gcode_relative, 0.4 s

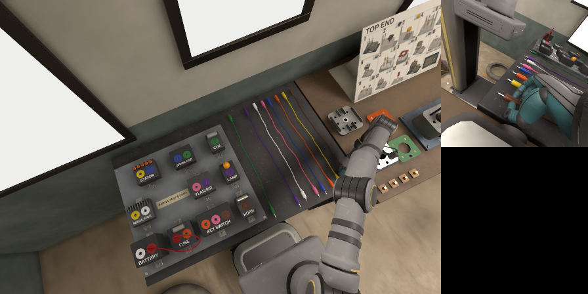R 290 -349 -2, -37 2 -93, 6 100 0, 2, tips 15 28 89, 15 48 91, 6 37 58. Base. Camera 282 130 901, 35 -11 -93, -45 -89 -6

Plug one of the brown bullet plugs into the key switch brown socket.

G91 G1 X0.5 Y1.5 Z47.5 A-0.9 B-3.8 C-1.5 S0.0
M100 (thumb) 0.8 0.5 0.2
M100 (middle) 0.1 0.1 -3.0
